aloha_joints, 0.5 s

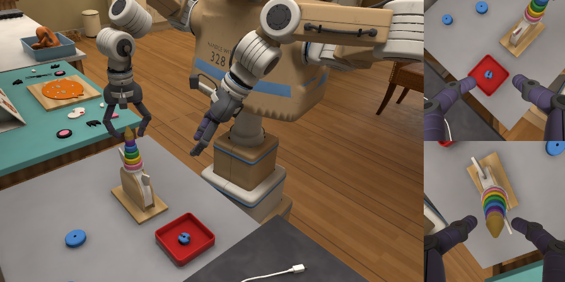R joints 128 -5 -133 80 -49 43 -144, 439 -90 247, 0 0 -100, 78 -62 0, 41, tips 0 -29 146, 0 29 146. L joints 120 40 -101 117 -59 10 -150, 420 138 306, 29 -41 -87, -81 -58 1, 43, tips 0 30 146, 0 -30 146. Torso joints 484. Base. Camera 858 548 704, -64 -54 -55, -65 76 1
[2.100, 0.690, -1.766, 2.049, -1.024, 0.170, -2.615, 0.34, 0.000, 0.030, 0.146, 0.000, -0.030, 0.146, 2.228, -0.095, -2.325, 1.393, -0.854, 0.748, -2.520, 0.33, 0.000, -0.029, 0.146, 0.000, 0.029, 0.146, 0.484, 0.000, 0.000, 0.000]

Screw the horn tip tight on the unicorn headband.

[2.101, 0.690, -1.766, 2.049, -1.024, 0.170, -2.614, 0.34, 0.000, 0.030, 0.146, 0.000, -0.031, 0.146, 2.226, -0.095, -2.328, 1.391, -0.853, 0.748, -2.522, 0.20, 0.000, -0.020, 0.146, 0.000, 0.020, 0.147, 0.484, 0.000, 0.000, 0.000]
